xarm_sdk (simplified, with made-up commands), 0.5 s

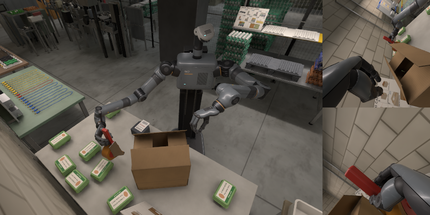R 609 -545 319, 44 90 0, 90 -44 0, 16, tips 17 30 123, 25 63 124, 6 63 124, -14 62 121. L 644 -24 494, 43 -19 -88, -10 96 -25, 11, tips 17 -33 124, 25 -60 124, 6 -61 125, -14 -61 121. Base. Camera 1197 -136 1154, -73 -9 -68, -9 100 -4
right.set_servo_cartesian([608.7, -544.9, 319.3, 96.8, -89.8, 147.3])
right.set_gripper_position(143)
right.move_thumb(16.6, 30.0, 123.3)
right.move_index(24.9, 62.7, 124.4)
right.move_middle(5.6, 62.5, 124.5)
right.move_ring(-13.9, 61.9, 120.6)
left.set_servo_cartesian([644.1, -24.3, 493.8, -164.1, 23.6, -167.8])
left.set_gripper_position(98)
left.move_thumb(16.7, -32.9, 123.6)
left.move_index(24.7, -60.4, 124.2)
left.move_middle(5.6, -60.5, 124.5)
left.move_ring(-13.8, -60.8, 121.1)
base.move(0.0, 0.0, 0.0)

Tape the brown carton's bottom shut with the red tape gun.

right.set_servo_cartesian([608.3, -544.8, 320.3, 87.1, -89.7, 157.0])
right.set_gripper_position(11)
right.move_thumb(18.2, 55.4, 114.1)
right.move_index(24.0, 47.2, 118.7)
right.move_middle(5.6, 54.6, 120.8)
right.move_ring(-14.1, 57.5, 119.3)
left.set_servo_cartesian([643.5, -24.2, 494.1, -164.1, 23.6, -167.8])
left.set_gripper_position(756)
left.move_thumb(16.0, 13.7, 119.3)
left.move_index(29.4, -110.8, 117.9)
left.move_middle(5.6, -100.8, 122.2)
left.move_ring(-16.3, -91.1, 120.6)
